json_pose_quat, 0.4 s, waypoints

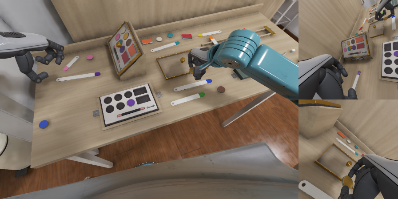R 460 -247 43, 0 1 -100, 100 0 0, 14, tips 17 26 107, 18 66 108, 6 44 64. L 449 199 163, 0 0 -100, -82 57 0, 21, tips 17 -22 106, 17 -72 108, 6 -43 74. Base. Camera 143 -13 466, 47 -9 -88, -19 -98 0
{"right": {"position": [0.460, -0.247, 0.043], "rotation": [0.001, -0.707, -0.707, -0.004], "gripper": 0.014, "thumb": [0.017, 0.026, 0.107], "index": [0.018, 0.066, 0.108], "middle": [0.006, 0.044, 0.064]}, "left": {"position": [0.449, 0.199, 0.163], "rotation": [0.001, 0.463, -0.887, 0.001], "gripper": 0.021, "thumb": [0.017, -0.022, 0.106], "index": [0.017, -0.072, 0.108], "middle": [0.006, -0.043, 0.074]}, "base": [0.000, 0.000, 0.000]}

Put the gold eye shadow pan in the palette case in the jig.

{"right": {"position": [0.426, -0.146, 0.044], "rotation": [0.002, -0.707, -0.707, -0.003], "gripper": 0.000, "thumb": [0.017, 0.030, 0.105], "index": [0.019, 0.060, 0.105]}, "left": {"index": [0.016, -0.072, 0.107], "middle": [0.006, -0.044, 0.073]}}
